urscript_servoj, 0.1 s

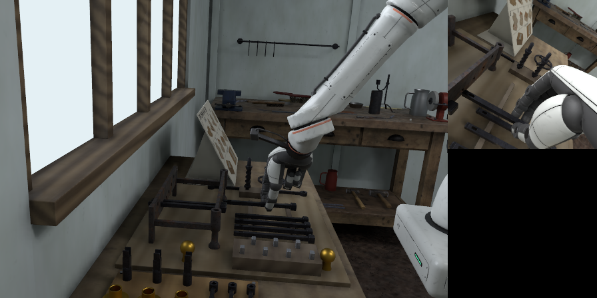R joints -1 10 136 -78 49 128, 500 -124 75, 16 -1 -99, 12 -99 3, 5, tips 21 54 176, 33 80 178, 9 79 177, -15 60 80, -31 59 72. Torso joints 511. Base. Camera 476 891 481, 15 -96 -26, -98 -16 5
servoj([-0.0231, 0.1722, 2.3722, -1.3630, 0.8585, 2.2328])
rq_move(246)
set_thumb([0.021, 0.054, 0.176])
set_index([0.033, 0.080, 0.178])
set_middle([0.009, 0.079, 0.177])
set_ring([-0.015, 0.060, 0.080])
set_little([-0.031, 0.059, 0.072])
set_torso([0.511])
set_base([0.000, 0.000, 0.0000])

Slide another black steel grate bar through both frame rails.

servoj([-0.0239, 0.1758, 2.3661, -1.3609, 0.8600, 2.2296])
rq_move(255)
set_thumb([0.023, 0.071, 0.170])
set_index([0.032, 0.071, 0.175])
set_middle([0.008, 0.071, 0.173])
set_ring([-0.015, 0.061, 0.080])
set_little([-0.030, 0.059, 0.072])
